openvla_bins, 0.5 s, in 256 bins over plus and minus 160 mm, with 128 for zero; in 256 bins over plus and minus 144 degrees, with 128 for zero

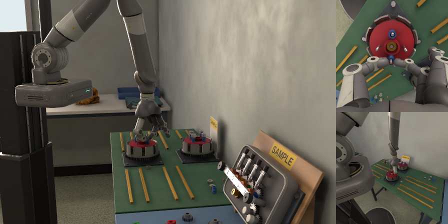R -87 119 1736, 1 98 22, 59 -18 79, 12, tips 0 -20 158, 30 100 174, 0 15 160, -30 106 171. Base. Camera 594, -1 -98 -22

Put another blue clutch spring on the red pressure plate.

128 128 128 128 128 128 31 128 128 128 128 147 115 128 130 128 128 141 118 128 128 128
